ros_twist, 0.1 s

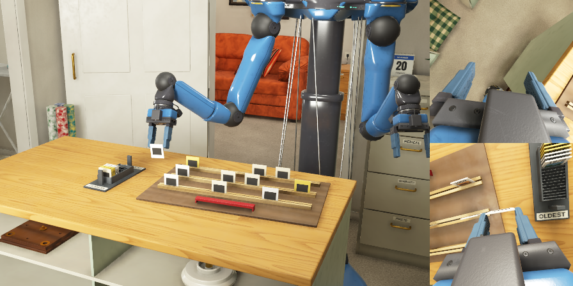R 509 -483 116, 44 5 -90, -8 -99 -9, 49. L 411 343 147, 45 17 -88, 36 -93 0, 94. Base. Camera 1998 205 629, -91 -29 -30, -31 95 1

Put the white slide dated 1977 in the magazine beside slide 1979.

right_twist: {linear: {x: 0.113, y: -0.217, z: -0.001}, angular: {x: 0.13, y: -0.04, z: -0.10}}
right_gripper: {position: 0.044}
left_twist: {linear: {x: 0.000, y: 0.000, z: 0.000}, angular: {x: 0.00, y: 0.00, z: 0.00}}
left_gripper: {position: 0.094}
cmd_vel: {linear: {x: 0.000, y: 0.000}, angular: {z: 0.00}}
